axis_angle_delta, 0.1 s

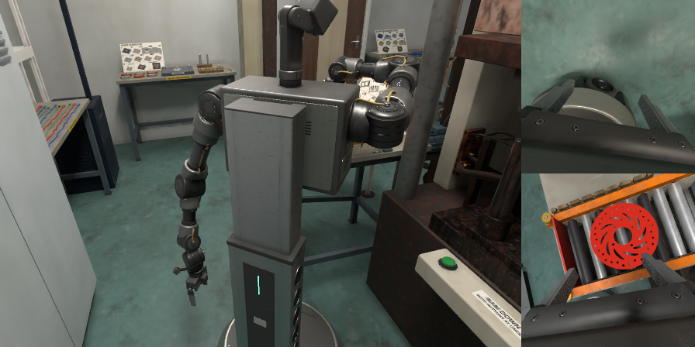R 591 54 1038, 39 29 -87, 60 -80 0, 110. L -22 384 388, 0 0 -100, 98 18 0, 110. Base. Camera -808 -339 1549, 78 40 -48, 44 -90 -2

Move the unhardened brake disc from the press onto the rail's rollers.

done
